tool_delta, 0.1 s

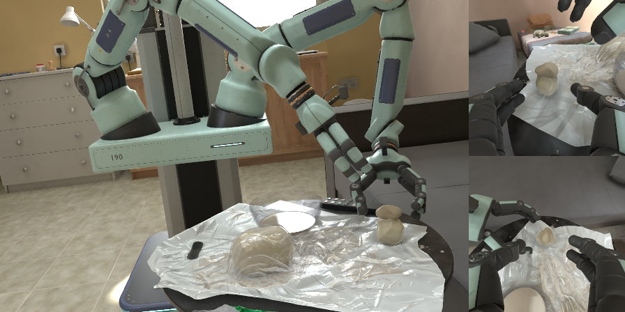R 230 284 937, 53 82 -23, -22 -13 -97, 79, tips 0 -52 176, 15 50 178, -15 50 178. L 301 396 963, -25 42 -87, -96 0 28, 89, tips 0 57 177, 15 -55 178, -15 -55 179. Camera 950, -3 24 97, 99 12 0

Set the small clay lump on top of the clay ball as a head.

R498500482500499500501t500500500i500500500m500500500 L501500467500500500501t500500500i500500500m500500500
